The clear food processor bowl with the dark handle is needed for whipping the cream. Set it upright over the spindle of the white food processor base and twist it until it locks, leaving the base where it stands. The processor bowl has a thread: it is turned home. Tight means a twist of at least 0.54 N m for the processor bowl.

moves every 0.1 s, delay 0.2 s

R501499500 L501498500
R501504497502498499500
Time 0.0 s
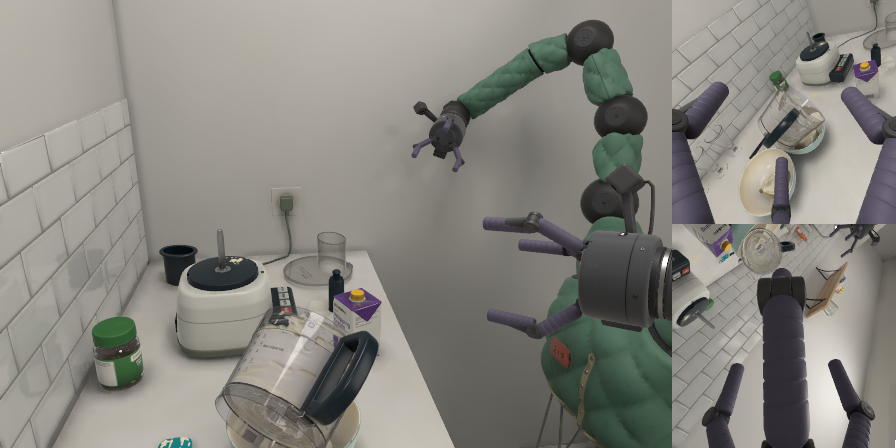C519 R559559542464522409588476459102e646499561 L542553376425514565565499576102e649508388

R500511491506494497496
R498519485510491495500
R497524481514488494494 L501499501
R497526479516487495500
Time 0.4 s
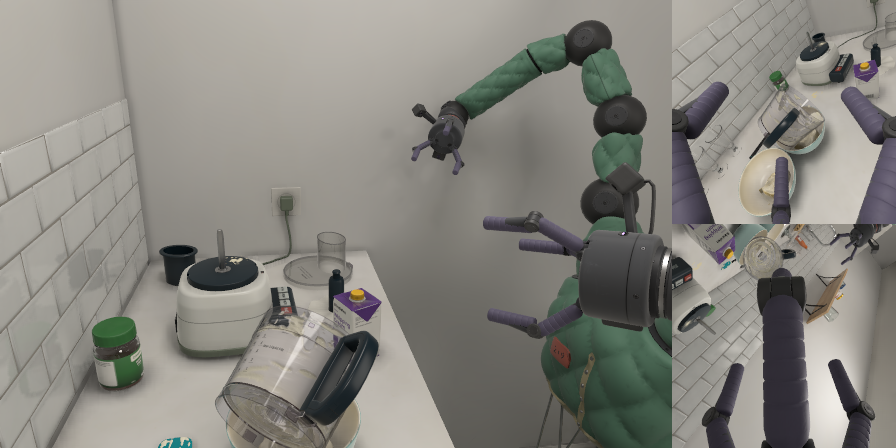C519 R559562540470528409590476463102e644500562 L542553376425515565565499576102e649508388

R498525479518487496500
R497524480519487498500
R496522481520487499496
R493521483520487501500
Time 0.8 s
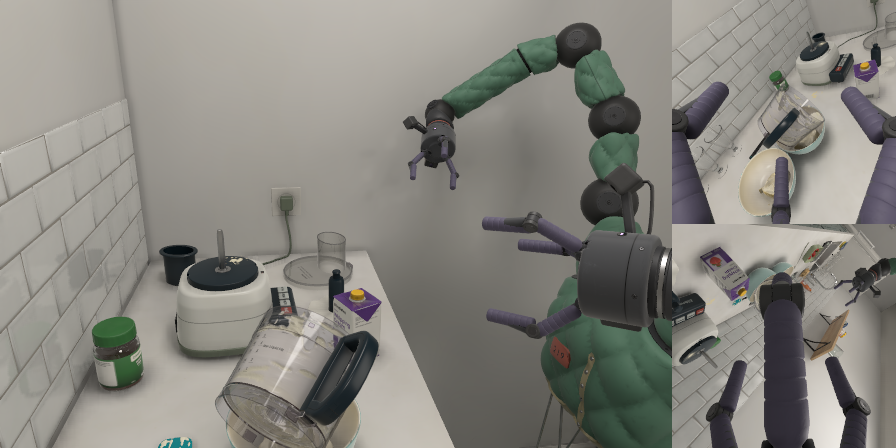C519 R557572532486548413593477473096e639501563 L542553376425515565565499576102e649508388

R492519485521488502500
R489517486521488504500
R487514486520489505497
R484512485519489507500
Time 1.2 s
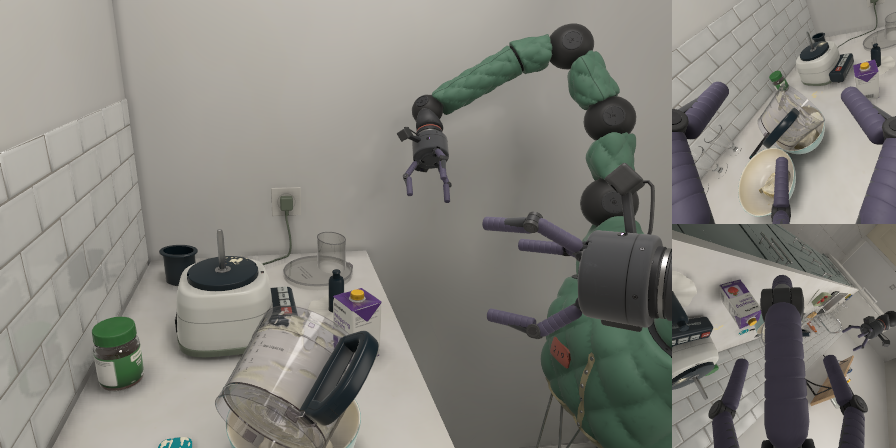C519 R554579527498568426597484483092e634501561 L542553376425515565565499576102e649508388

R481510485519489509500
R478508484519489510500
R476505483518490511496
R474503481517490512500
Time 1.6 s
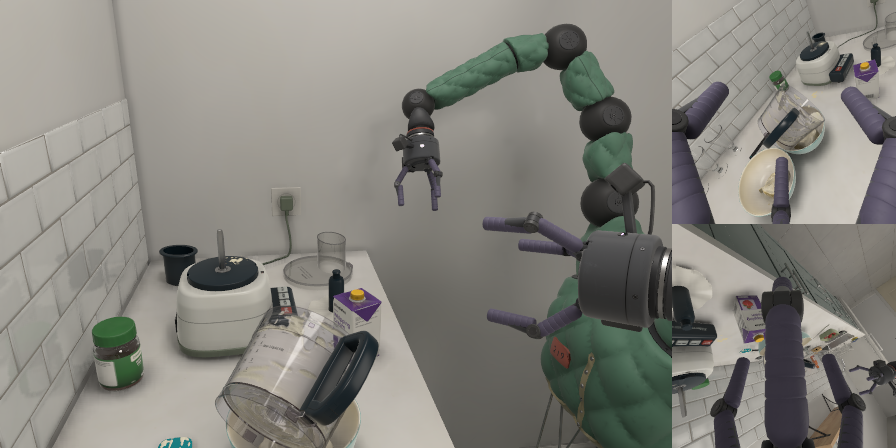C519 R548583522500581442600494492089e630502559 L542553376425515564565499576102e649508388

R472500479516490514500
R470498475516490515500
R468495472515490516496
R468494468514489516500
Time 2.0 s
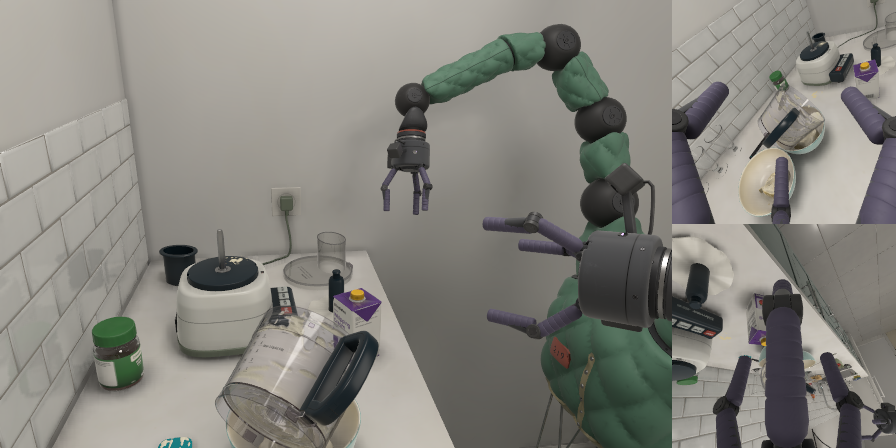C519 R537585514493592462599511507085e624502554 L542553376425515564565499576102e649508388

R467492465513489517500
R468491460511488517500
R468489456510488518496
R469488451509488518500
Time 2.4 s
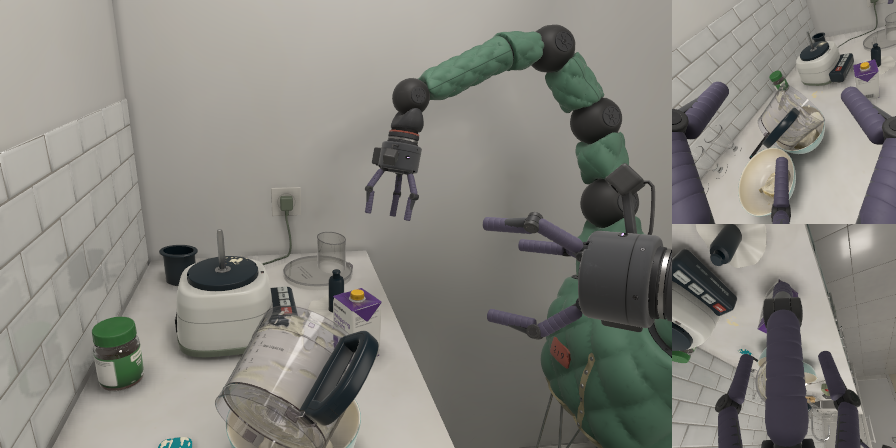C519 R525583502479595476593527524081e618502546 L542553376425515564565499576102e649508388

R471487446509488519500
R474487442508487519500
R477487439506487518497
R480488437505486517500
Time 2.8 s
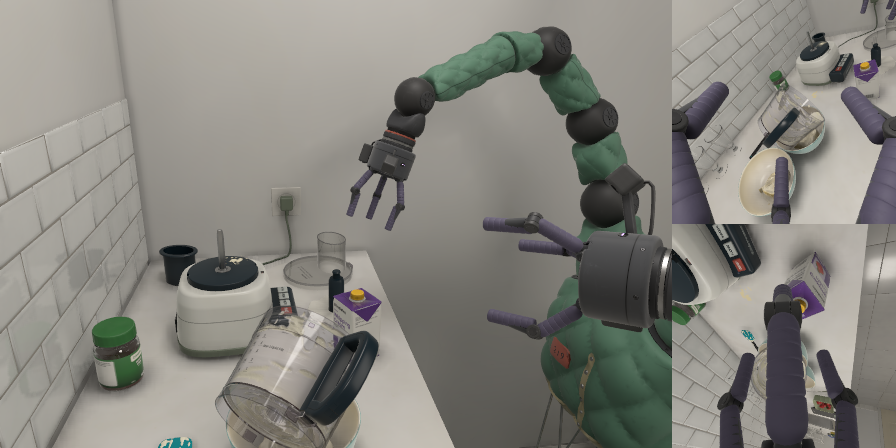C519 R514579483462591483581542541077e612504536 L542553376425514564565499576102e649508388

R484490435504486517500
R488492433504486516500
R492493432503487515500
R495494432503487514500
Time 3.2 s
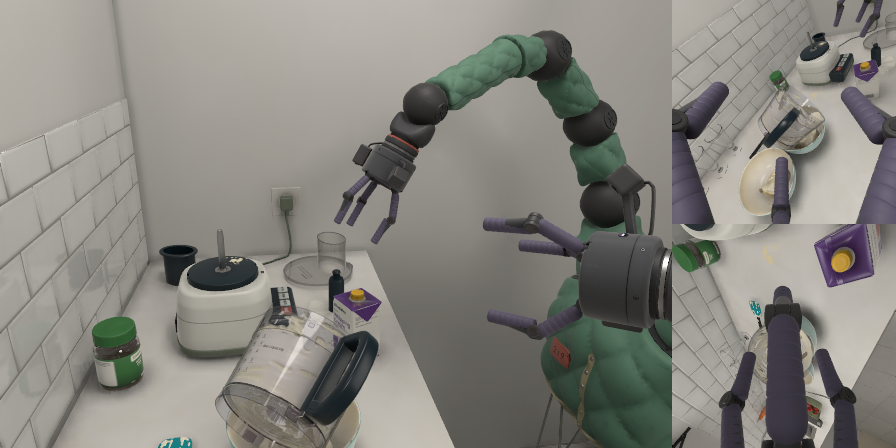C519 R507576460447583481563553556074e607506525 L542553376425514564565499576102e649508388

R499497433502486514500
R503499433502486513500
R506501433502486512500
R510503433502486511500
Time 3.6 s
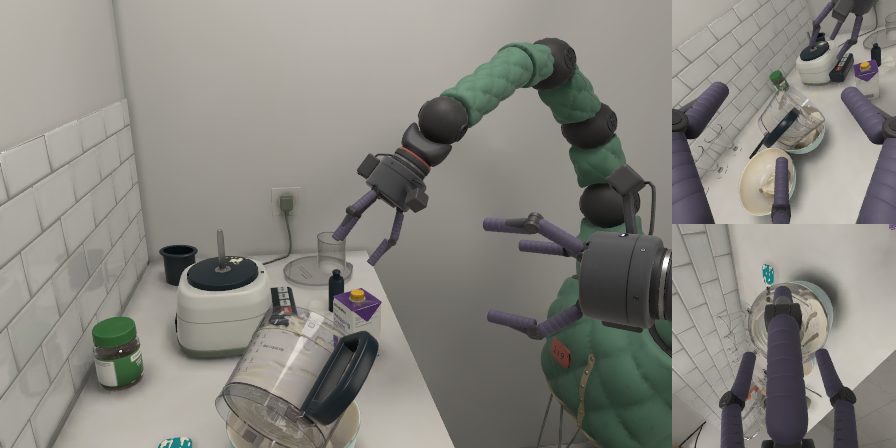C519 R505575439439575475546559566074e605509515 L542553376425514565565499576102e649508388

R513506433501486510500
R516509436501486510500
R517509440501487509500
R517510448501488508500
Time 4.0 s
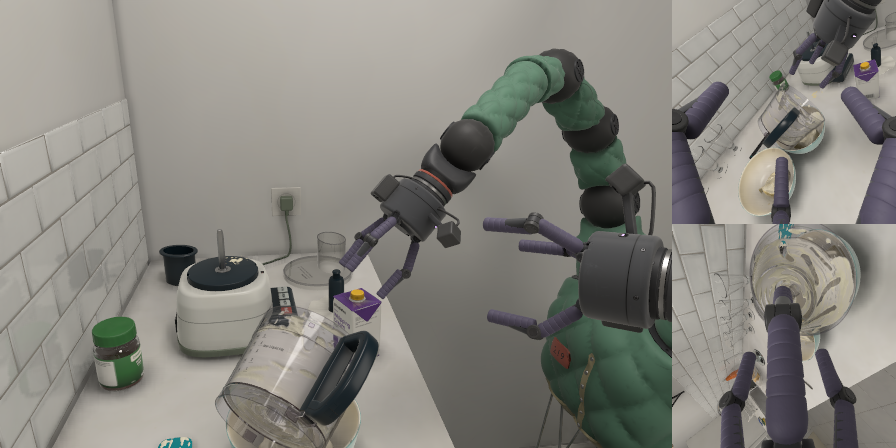C519 R509577412434567465524562575074e603515499 L542553376425514565565499576102e649508388

R516509456501490506500
R512506470500493504500
R507502484
hold
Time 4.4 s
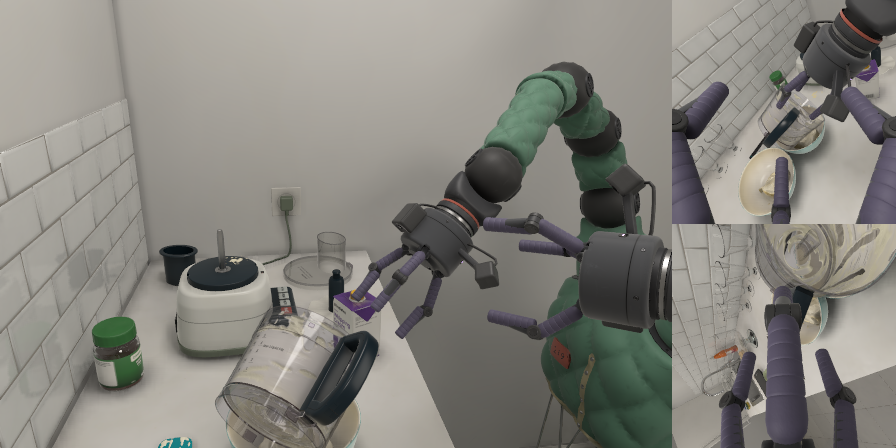C519 R514580395434563459510562578074e604520489 L542553376425514565565499576102e649508388

hold
hold
hold
R501499502500500501500
R499500501
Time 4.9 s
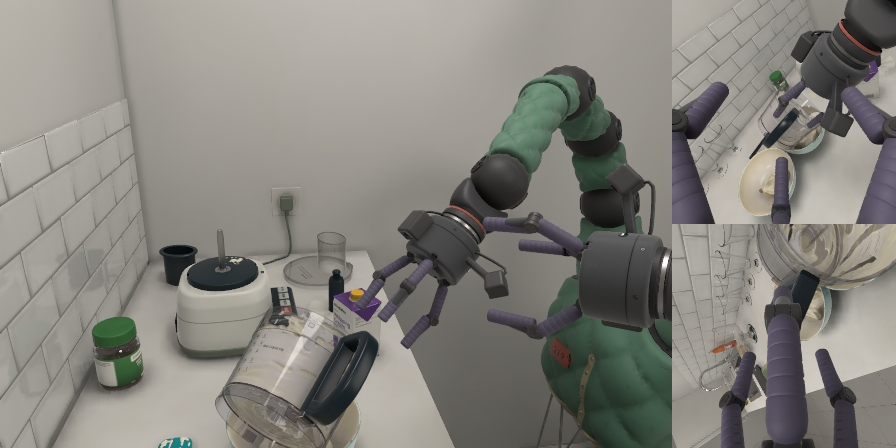C519 R514581393434562457508562578074e604520489 L542553376425514565565499576102e649508388

R493506496
R485512490
R479518486
R478519486
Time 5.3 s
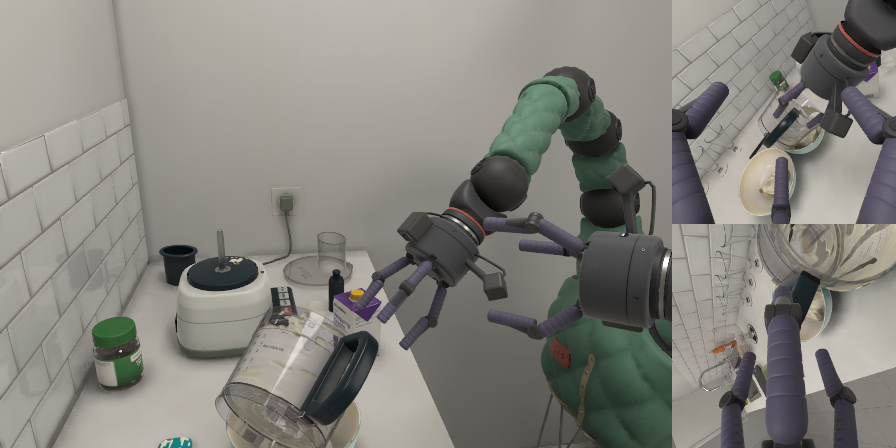C519 R513582392434562457508562578074e602523487 L542553376425514565565499576102e649508388

R481517488
R486513492
R492506496
hold
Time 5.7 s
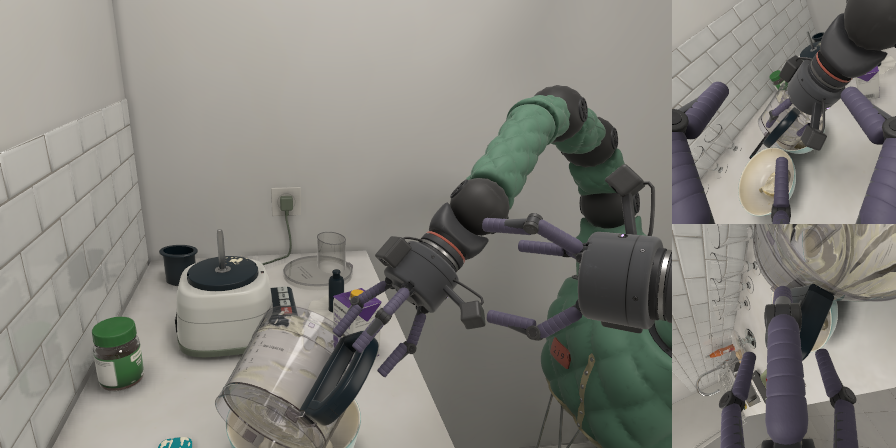C519 R506589387434562458508562578074e598529482 L542553375425514565565499576102e649508388

hold
R502498501500500501460
R502499501500500501460
R501498501500500500460
